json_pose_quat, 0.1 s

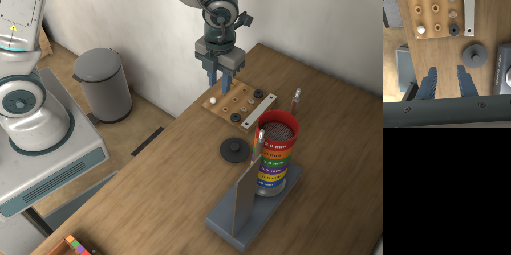R 465 -217 176, 0 0 -100, 22 -98 0, 32. Base. Camera 58 -698 822, 33 51 -79, 80 -60 -5
{"arm": {"position": [0.465, -0.217, 0.176], "rotation": [0.000, 0.994, 0.110, -0.001], "gripper": 0.032}, "base": [0.000, 0.000, 0.000]}

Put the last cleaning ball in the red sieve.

{"arm": {"position": [0.485, -0.181, 0.137], "rotation": [0.000, 0.994, 0.110, 0.000]}}
